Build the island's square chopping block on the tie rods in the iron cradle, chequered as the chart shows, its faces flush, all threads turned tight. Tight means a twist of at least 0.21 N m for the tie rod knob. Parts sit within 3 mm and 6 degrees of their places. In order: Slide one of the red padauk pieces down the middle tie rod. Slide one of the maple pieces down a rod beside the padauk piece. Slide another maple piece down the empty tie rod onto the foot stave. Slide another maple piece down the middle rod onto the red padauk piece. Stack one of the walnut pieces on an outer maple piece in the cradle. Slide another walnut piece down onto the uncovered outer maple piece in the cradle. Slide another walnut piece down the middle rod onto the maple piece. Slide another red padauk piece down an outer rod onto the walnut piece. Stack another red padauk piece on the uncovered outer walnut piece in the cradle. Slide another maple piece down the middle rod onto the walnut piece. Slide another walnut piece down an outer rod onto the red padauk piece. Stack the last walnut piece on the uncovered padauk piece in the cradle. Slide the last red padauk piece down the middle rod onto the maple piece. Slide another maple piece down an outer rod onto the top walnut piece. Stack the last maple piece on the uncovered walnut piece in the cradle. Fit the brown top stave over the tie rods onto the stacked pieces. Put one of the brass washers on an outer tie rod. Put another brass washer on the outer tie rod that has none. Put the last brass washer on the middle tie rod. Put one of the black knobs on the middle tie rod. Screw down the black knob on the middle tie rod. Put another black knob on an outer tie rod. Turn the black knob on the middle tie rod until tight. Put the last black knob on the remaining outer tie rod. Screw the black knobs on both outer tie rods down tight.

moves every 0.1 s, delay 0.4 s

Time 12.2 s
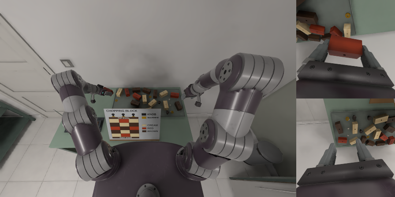C554 R566648358495596529401500485056e556541296 L409677395522582552410497543085e417578326 E500554

L458468454500489499500
L458472452500488499500
L457477451499487498500
L455483451498487497500
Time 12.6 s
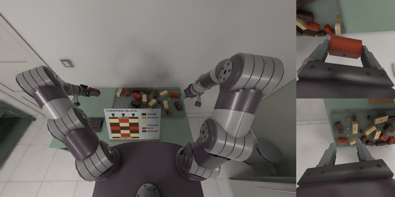C554 R566648358495596529401500485056e556541296 L392662381516582555406496533085e411563311 E500554

L457492456498488497500
L463500463499490497500
L473505474499492498500
L483507483499495499500
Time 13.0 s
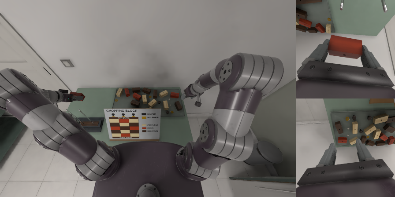C554 R566648358495596529401500485056e556541296 L373650361508581558401499516085e406553296 E500554

L492504491
L499500497
hold
hold
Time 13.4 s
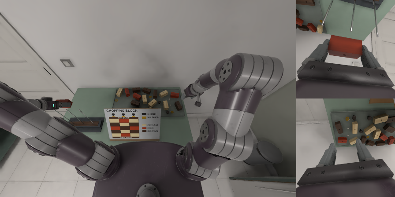C554 R566648358496596529401500485056e556542296 L357650345503582557400504500085e400555288 E500554

hold
hold
L501508495
L501516493
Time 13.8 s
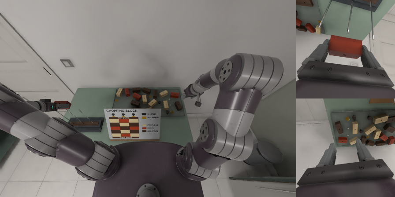C554 R566648358496596529401500485056e556542296 L355651344503582557400504499085e398556287 E500554

L501513494501499500500
L501505497
L501504498
L502505499
hold
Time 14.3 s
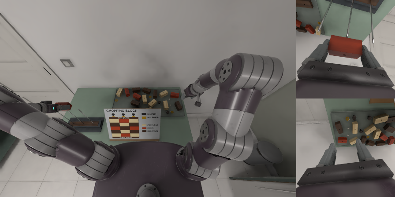C554 R566648358496596529401500485056e556542296 L355654343503582557400504499085e396558287 E500554

L501500499
hold
L501498498
hold
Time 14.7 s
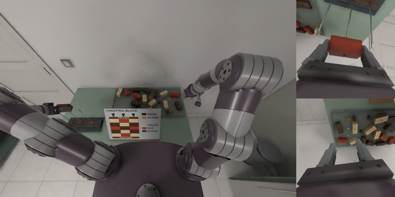C554 R566648358496596529401500485056e556542296 L355658343502582557400504498085e395559288 E500554

hold
L502498499
hold
hold
hold
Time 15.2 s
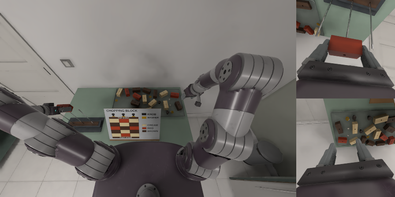C554 R566648358496596529401500485056e556542296 L355658343502582557400504498085e395559288 E500554

L501501497
L500504496
L500508497
L501513499500500501500
L502524500498500503500
L503535501496500504500
L502540501497500503500
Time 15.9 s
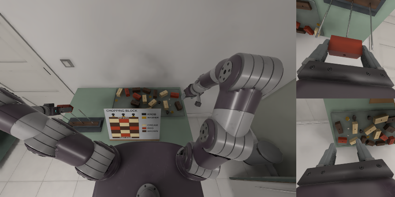C554 R566648358496596529401500485056e556542296 L355660342502582557400504498085e394560288 E500554

L502541499
L502541498
L502540498
L502540498
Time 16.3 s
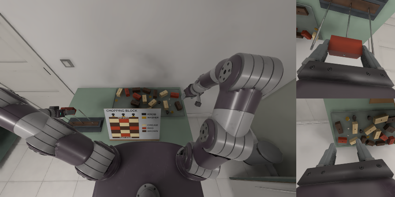C554 R566648358496596529401500485056e556542296 L355670343500584555400501498085e391566291 E500554

L502540499
L502541499
L501540499
L501540498
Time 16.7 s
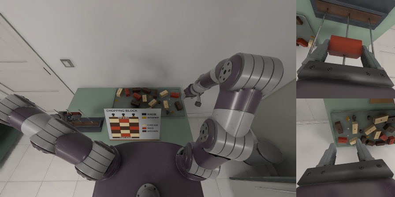C554 R566648358496596529401500485056e556541296 L355689343499584554400500498085e386580294 E500554

L501538498
L501526499
L501513499500500501510
hold
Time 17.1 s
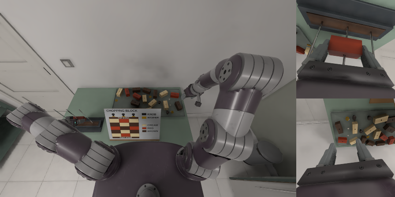C554 R566648358495596529401500485056e556542296 L355708343499584554400500499085e382596296 E500554

L502500499500500500500
hold
hold
hold
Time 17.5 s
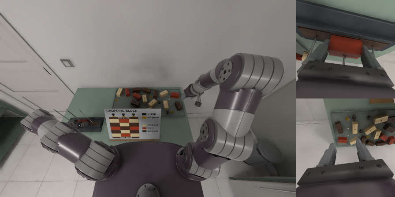C554 R566648358496596529401500485056e556542296 L356720343499584554400500499094e381608297 E500554

hold
L501486488
L501474476
L502468472
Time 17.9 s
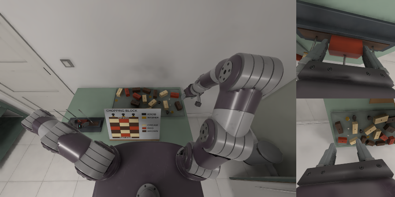C554 R566648358496596529401500485056e556542296 L356721343499584554400500499094e381609297 E500554

L502467472500499499462
L501459477500494499500
L500450483501487498500
L499440488501482498500
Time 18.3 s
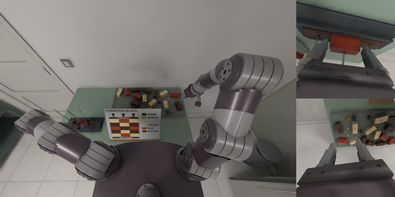C554 R566648358496596529401500485056e556542296 L355716338499584554400499498094e380602293 E500554

L499434490501480499500
L500431492501480502500
L500431494499481504500
L501432500497484507500
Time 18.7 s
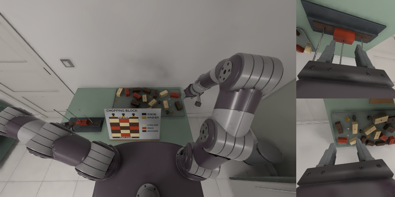C554 R566648358496596529401500485056e556542297 L355698328494584554401501488056e382584287 E500554

L503433507496487509500
L507436517495492510500
L510443525494496510500
L511461524496499507500
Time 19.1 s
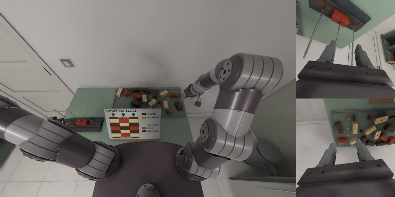C554 R566648358496596529401500485056e556542297 L354668325475583550409498459056e396558283 E500554

L509481517498502504500
L506489514498503502500
L505490513498502502500
L507490513498502501500
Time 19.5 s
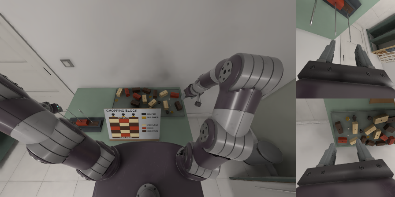C554 R566648358496596529401500485056e556542296 L355644330458581541416484448056e418541283 E500554

L508489513499503501500
L508490513499503501500
L515488524497506500500
L527486541496510500500
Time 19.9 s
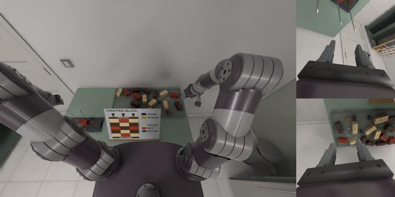C554 R566648358496596529401500485056e556542296 L359635339454580538417476450056e423539285 E500554

L538490552496513500500
L544496554496515499500
L548501551496516498500
L551506549497517497500
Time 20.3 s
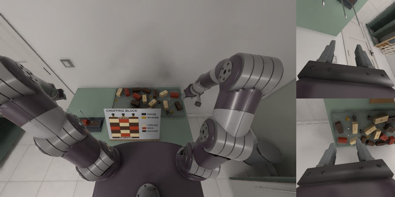C554 R566648358496596529401500485056e556542296 L364630347454580538415472456056e426538287 E500554

L553510545497517496500
L554513542497516495500
L556517538498516495500
L558520535498516496500
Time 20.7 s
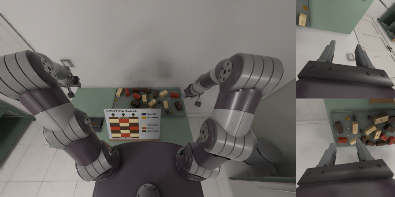C554 R566648358496596529401500485056e556542296 L379628367462583541408471474056e431540296 E500554

L558523531498516496500
L559526527498516495500
L560528523499515495500
L560530519499514495500
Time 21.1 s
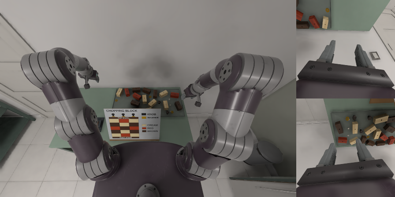C554 R566648358496596529401500485056e556541296 L406634389479588543403476501056e436546307 E500554

L559532515499514495500
L558534511499514495500
L558537507498513496500
L557539503498512496500
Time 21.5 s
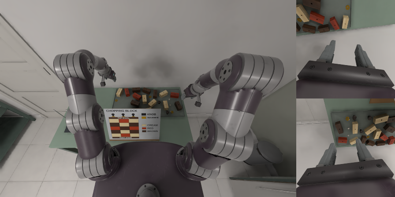C554 R566648358496596529401500485056e555541296 L432645401494590543405482525056e443555318 E500554

L556542498499512496500
L554543495499511496500
L551545491499510496500
L548547487498509497500
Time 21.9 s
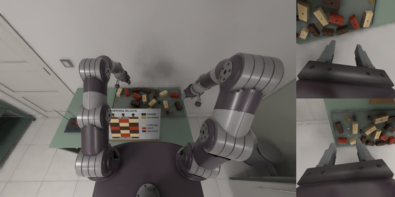C554 R566648358496596529401500485056e555541296 L458661406508592539411489544056e452566328 E500554

L544548483498509498500
L541550479498508498500
L535549480499506498500
L528546482499505498500
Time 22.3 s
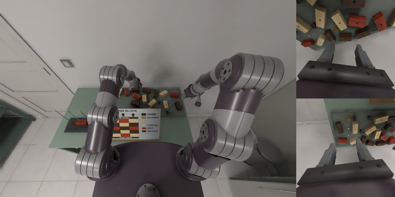C554 R565648358495596529401500485056e555541295 L480677405518592535418494557056e462579334 E500554

L520537488500504499500
L511526492500503499500
L505515495
hold
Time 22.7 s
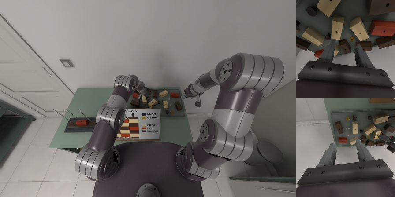C554 R565648358495596529401500485056e555541295 L501701397524593528426499568056e472595336 E500554

hold
hold
hold
hold
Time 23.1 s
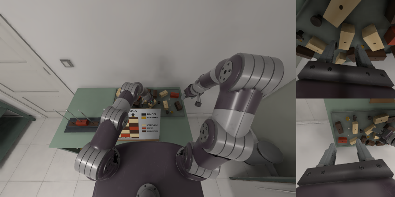C554 R565648358495596529401500485056e555541295 L507714393527593526430500571056e476606336 E500554

hold
L497500499
hold
L498499499
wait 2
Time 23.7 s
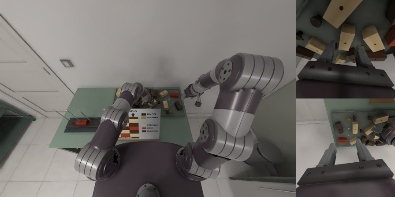C554 R565648358495596529401500485056e555541296 L507714393527593526430500571056e476606336 E500554

L500508498
L500518498500501500500
L500525498
L499526499
L499519499
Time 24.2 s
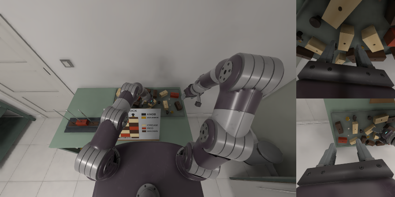C554 R565648358495596529401500485056e555541296 L506714393527593526430500571056e476607336 E500554

L500510499
L500504499
hold
hold
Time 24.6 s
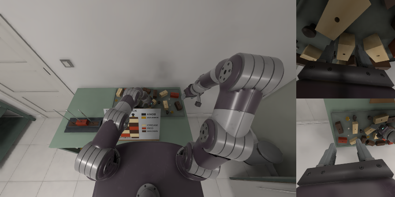C554 R565648358495596529401500485056e555541296 L507726393527593526430501572056e476617336 E500554

L499498499500500500460
L499499499500500500460
L499499499500500500460
L499499499500500500490
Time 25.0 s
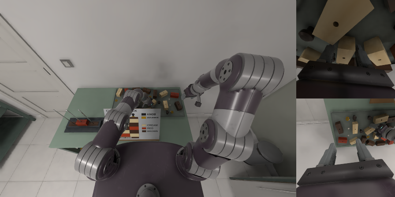C554 R565648358495596529401500485056e555541296 L507728393527593526430500572056e476621336 E500554

L499499499501500500490
L499499499501500500490
L499499499500500500500
hold
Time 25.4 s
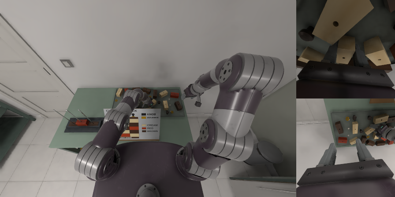C554 R565648358495596529401500485056e555541296 L507728393527593526430500572044e476620336 E500554

hold
hold
hold
hold
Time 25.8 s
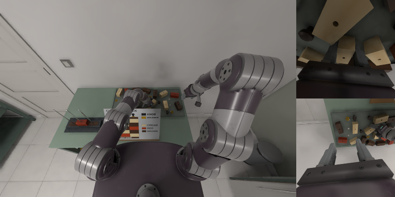C554 R565648358495596529401500485056e555541296 L507728393527593526430500572044e476620336 E500554

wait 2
L499480498
L497460499
L488451500499497499500
L475452501497492498500
L460454503495488497500
L449457504495485496500
L443459502495483495500
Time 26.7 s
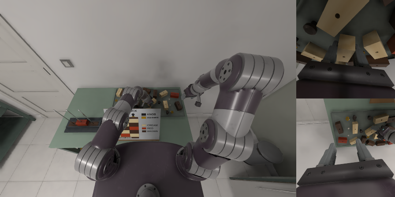C554 R565648357495596529401500485056e555541295 L507722393527593527430500571044e476611336 E500554

L441461497494482495500
L441462493494482495500
L441462489495481495500
L442463485495481495500
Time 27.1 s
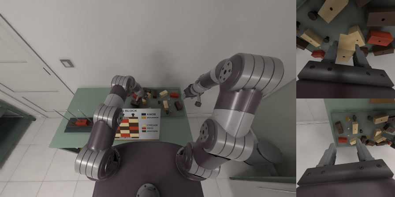C554 R565648358495596529401500485056e555541296 L494702395527593526421505561044e465592337 E500554

L443464481495481494500
L444466476495481494500
L445467472495481495500
L446468468495481496500
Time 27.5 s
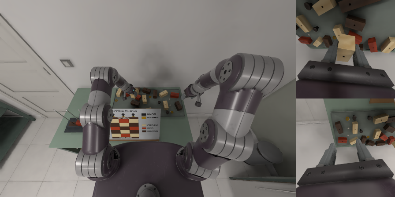C554 R566648357495596529401500485056e555541295 L469685394527593526409516537044e449576332 E500554

L448470464495481496500
L449473460495482497500
L449475458495483499500
L449477456496484501500
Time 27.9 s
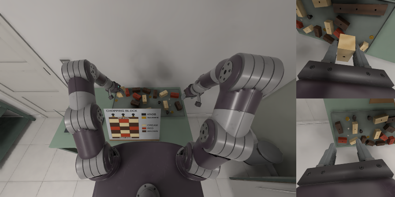C554 R566648358495596529401500485056e556541296 L441668384527592528404527504044e435563322 E500554

L449478456497487504500
L447479456498492510500
L446480458499497515500
L449483463500502517500
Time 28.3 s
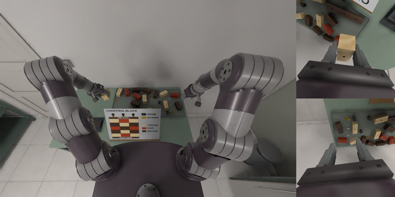C554 R566648358495596529401500485056e556541296 L418656368523593530408531476044e426552308 E500554

L454486469500506519500
L465492478499506517500
L478498485499505512500
L489500492500503506500
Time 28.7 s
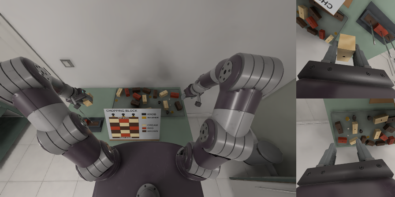C554 R566648358495596529401500485056e556542296 L395647350508595531409519464044e422544294 E500554

hold
L500499499500500501500
hold
hold
